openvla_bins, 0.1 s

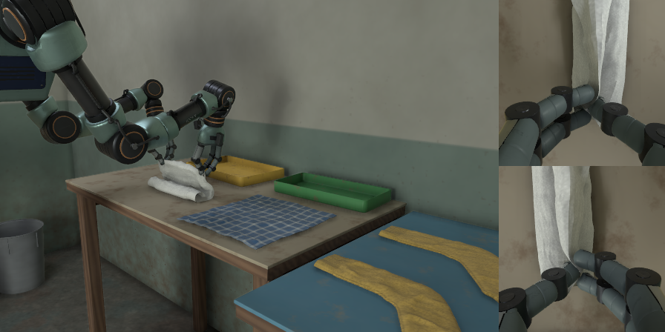R -134 11 1310, -21 89 40, 71 -14 69, 0, tips 0 -10 145, 12 1 146, -12 2 146. L -278 -20 1451, 22 97 -5, -71 12 -69, 0, tips 0 13 144, 12 2 144, -12 1 145. Base. Camera 382, 0 -98 -22

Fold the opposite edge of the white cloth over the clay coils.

120 132 120 133 128 131 0 128 128 128 128 128 128 128 128 128 120 133 120 125 129 123 1 128 128 128 128 128 128 128 128 128 128 128 128
